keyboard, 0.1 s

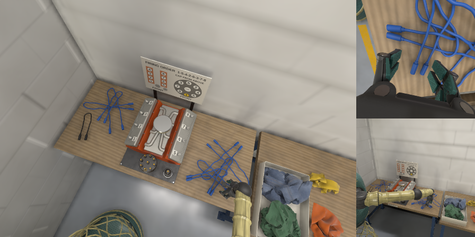R 398 1229 40, -7 100 7, 66 0 75, 77. Base. Camera 1303, 6 91 40, 100 -6 0

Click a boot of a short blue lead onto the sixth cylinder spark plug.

> d1 f9 i1 j1 x30
